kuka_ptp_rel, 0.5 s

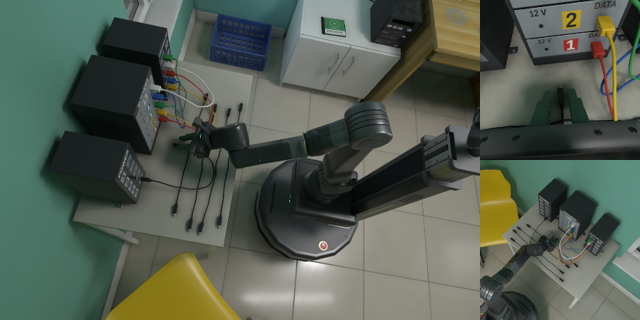R joints -13 19 96 -35 19 42, 649 39 822, 77 -1 -64, -2 -100 0, 24. Torso joints 127. Base. Camera 486 435 1754, -4 -37 -93, -98 -17 11

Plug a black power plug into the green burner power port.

PTP_REL {A1 0.72, A2 2.26, A3 1.43, A4 -5.93, A5 -3.10, A6 5.71}
